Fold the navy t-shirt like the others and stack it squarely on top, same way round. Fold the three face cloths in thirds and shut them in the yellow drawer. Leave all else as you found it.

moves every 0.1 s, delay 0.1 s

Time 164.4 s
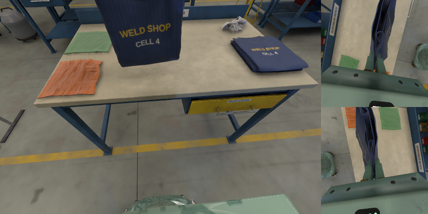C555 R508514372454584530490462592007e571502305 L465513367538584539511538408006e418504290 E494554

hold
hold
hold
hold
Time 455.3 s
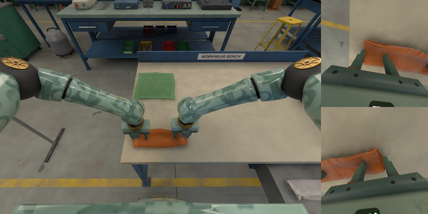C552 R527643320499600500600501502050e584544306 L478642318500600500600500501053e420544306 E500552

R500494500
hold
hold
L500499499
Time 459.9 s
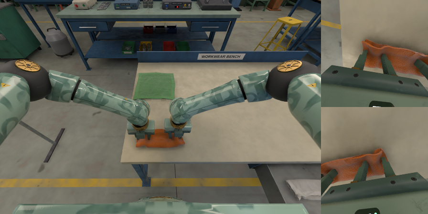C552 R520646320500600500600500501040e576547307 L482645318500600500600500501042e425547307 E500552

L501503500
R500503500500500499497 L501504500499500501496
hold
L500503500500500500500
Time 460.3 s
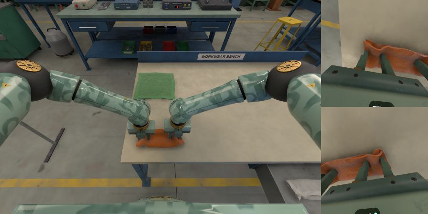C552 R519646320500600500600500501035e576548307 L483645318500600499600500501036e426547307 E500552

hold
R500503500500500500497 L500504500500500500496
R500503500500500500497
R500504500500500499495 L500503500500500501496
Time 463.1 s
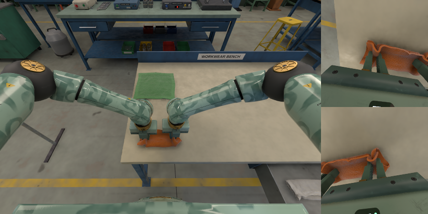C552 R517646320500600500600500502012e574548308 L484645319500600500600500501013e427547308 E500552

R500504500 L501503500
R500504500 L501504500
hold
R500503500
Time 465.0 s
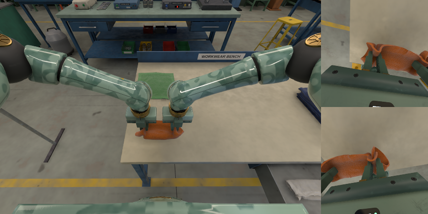C552 R517626321500600499600500501011e578534307 L485625320500600500600500501013e423533307 E500552

hold
hold
B498495500
B494485500
B489475500
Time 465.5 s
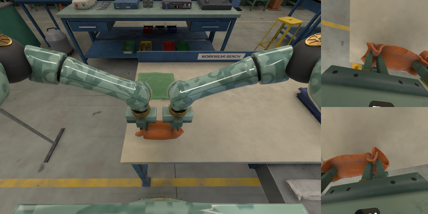C552 R518626321500600499600500501011e580534307 L485625320501600500600499500013e426533306 E500552

B486468500
R503500498 B484463500
B483460500
B483460500
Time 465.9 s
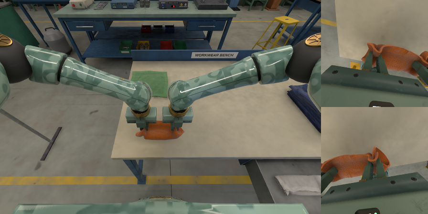C552 R517626321500600500600500501011e580534307 L485625320500600500600500501013e426534306 E500552

B484463500
B487470500
B490478500
B494488500
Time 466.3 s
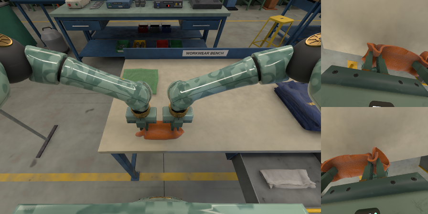C552 R517626321500600500600500501011e577534308 L484625320500600500600500501013e423534308 E500552

B497495500
B496495500
B492489500
B486483500
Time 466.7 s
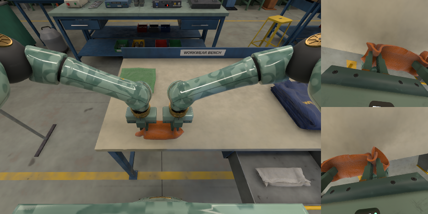C552 R518627320500600499600500501011e580534306 L485625320501600500600499501013e425533306 E500552

B481477500
B477472500
B474468500
B472465500
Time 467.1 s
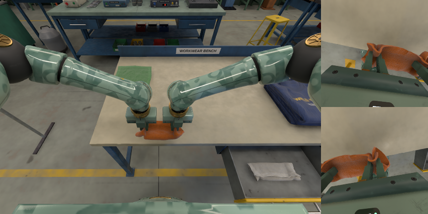C552 R517627321500600499600500501011e580534306 L485625320500600500600500501013e426534305 E500552

B471463501
B469461501
B469462500
B469462500
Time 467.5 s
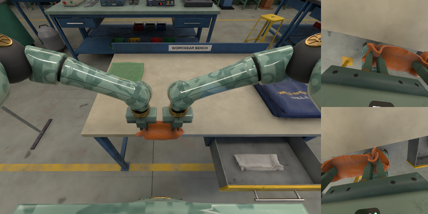C552 R517627321500600499600500501011e580534306 L485625320500600500600500501013e426534305 E500552

B471464501
B473467501
B476471500
B480476500
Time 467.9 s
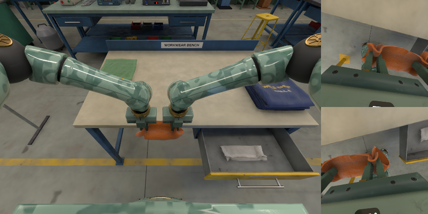C552 R517627321500600500600500501011e580534306 L485625320500600500600500501013e425534306 E500552

B485481500
B489486500
B495493500
B499496500
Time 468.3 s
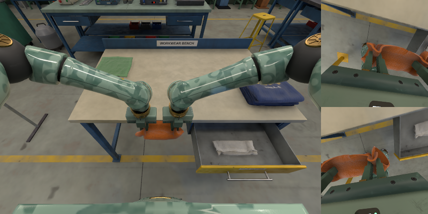C552 R517627321500600500600500501011e578534308 L484625320500600500600500501013e423534307 E500552

B500492500
B500482501
B500472501
B500463501
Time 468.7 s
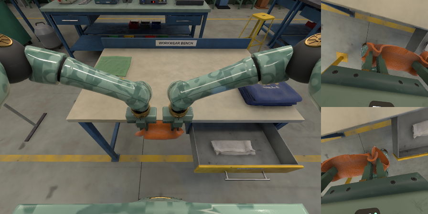C552 R518626321500600499600500501011e581534307 L485625320501600500600499501013e426534307 E500552

B500456501
B500451501
B501446501
B501444501
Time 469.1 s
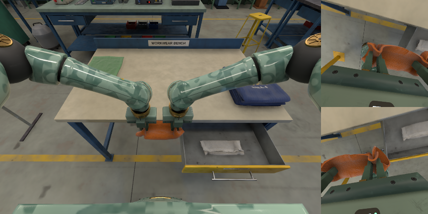C552 R518627321500600499600500501011e582534308 L485625320500600500600500500013e427534307 E500552

B500443501
B500446501
B500448502
B500455501
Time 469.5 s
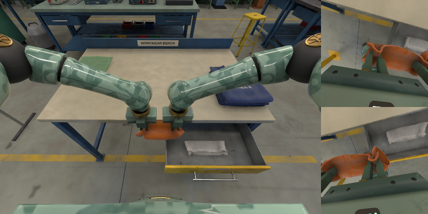C552 R517627321500600500600500501011e580534308 L484625320500600500600500501013e426534307 E500552

B500460501
B500468501
B500477500
B500487500
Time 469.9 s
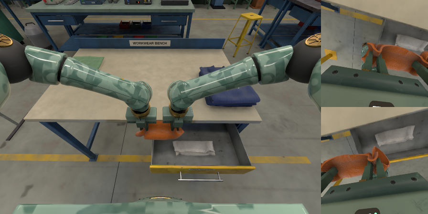C552 R517627321500600499600500501011e579534307 L484625320500600500600500501013e424534307 E500552

hold
hold
hold
hold
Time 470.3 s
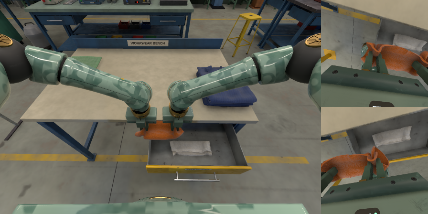C552 R517627321500600499600500501011e578534307 L485625320500600500600500501013e424534307 E500552

hold
R519500500500500500500 L519500501
R536501501 L537501502
R546502502 L546502502
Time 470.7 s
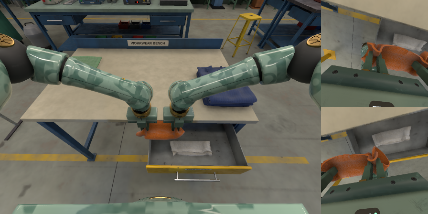C552 R523627321500600500600500501011e586533306 L490625320500600499600500501013e432535308 E500552

R546502501 L545501502501500500500
R543501501 L544501502
R542501502 L543501503
R544502502 L545501503501500500500
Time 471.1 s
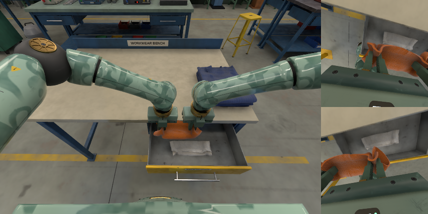C552 R542628322500600499600500501011e601533299 L509626321500600499600500501013e448538309 E500552

R544502502501501500500e533505478 L546501502
R543501502e533509475 L545501502
R540501501 L542501502
R526501500 L527500501
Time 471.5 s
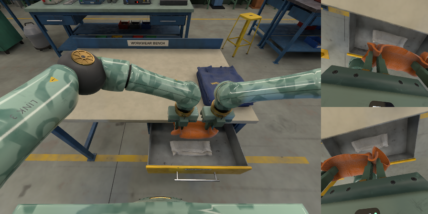C552 R561628323499600500600501501011e615536288 L528627322500600499600500501013e466544305 E500552

hold
hold
hold
hold
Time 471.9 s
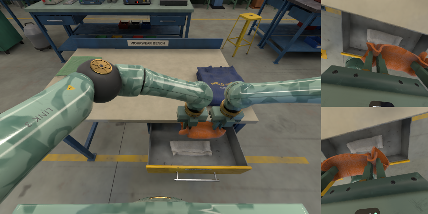C552 R565629323500600500600500501011e617536287 L533627322500600500600500501013e469544304 E500552

hold
hold
L500500500
hold
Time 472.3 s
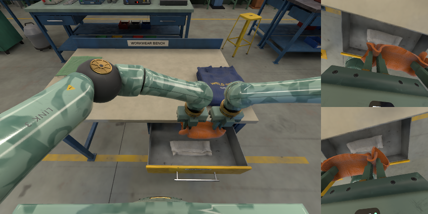C552 R565629323500600500600500501011e616536287 L532627322500600500600500501013e468544304 E500552

hold
hold
R500501500 L500501499
R500506500e502512499 L500506499e498510502
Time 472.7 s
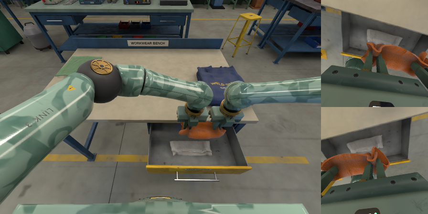C552 R565629323500600500600500501011e616536287 L533627322500600500600500501013e469545304 E500552

R500513500e505522498 L500513499e496521504
R500519500e505528499 L500519500e496527505
R500523500e504531500 L500524501e497530505
R500526500500500500500e503532501 L500527500e497532505
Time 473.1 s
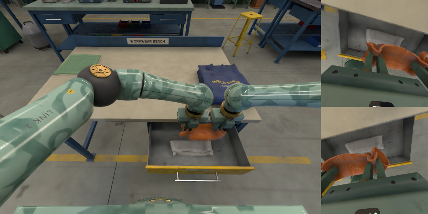C552 R565630320500600500600500501011e618540284 L533629320500600499600500501013e467549303 E500552

R500524500e504530501 L500524499e497529506
R500522500e504528501 L500521500e497525506
R500521499e504527501 L500521499e498524506
R500519499e504524502 L500519499e498522507
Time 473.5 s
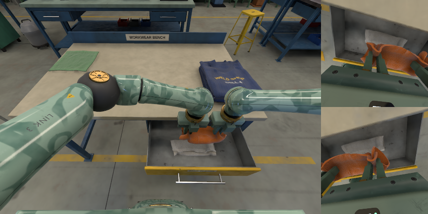C552 R565631317500600500600500501011e620544282 L533630317500600499600500501013e466551302 E500552

R500519500e504526502 L500519500e497523507
R500520500e504527502 L499520500e497524507
R500521499e503527502 L499521499e498524507
R500520499e504526502 L500520499e498522507
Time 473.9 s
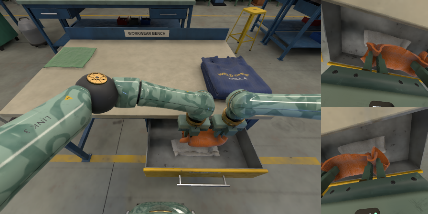C552 R565631313500600499600500501011e622545278 L533629313500600500600500501013e465552301 E500552

R500519500e504527501 L500519500e499522508
R500519500e504527501 L500519500e498522508
R499516500e504527501 L500517500e498521508
R500510500e505522500 L500510499e498515508
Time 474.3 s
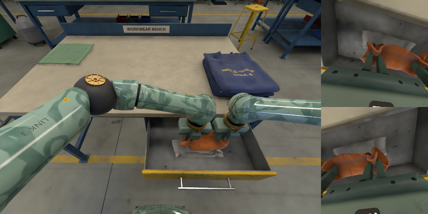C552 R565629309500600500600500501011e623548274 L533628309500600500600500501013e464552301 E500552

R500504499e504514498 L500504499e498508505
hold
hold
hold
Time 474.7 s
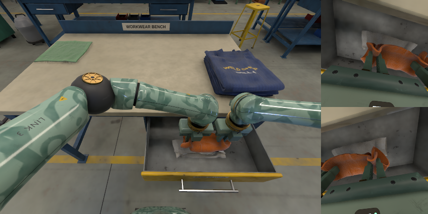C552 R565627308500600500600500500011e624549273 L533626307500600500600500501013e464551301 E500552

hold
hold
R500510500 L499509499
R499521500501500500500 L499520500
